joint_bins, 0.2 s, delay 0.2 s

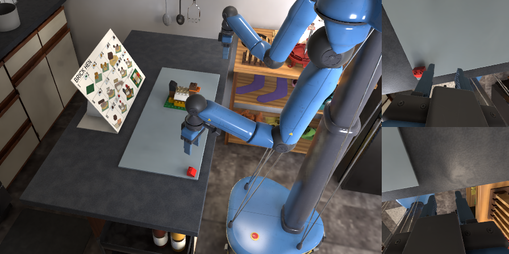R joints 41 9 104 0 -113 -41, 383 -481 999, 0 -1 -100, 0 -100 1, 41. L joints -2 1 112 1 -110 -21, 440 195 986, 5 -3 -100, -40 -92 1, 46. Torso joints 820. Base. Camera 310 1002 1910, 12 -70 -71, -98 -19 2

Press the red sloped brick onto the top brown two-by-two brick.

128 128 128 128 128 128 112 142 127 123 126 131 136 124 128 128 128 128
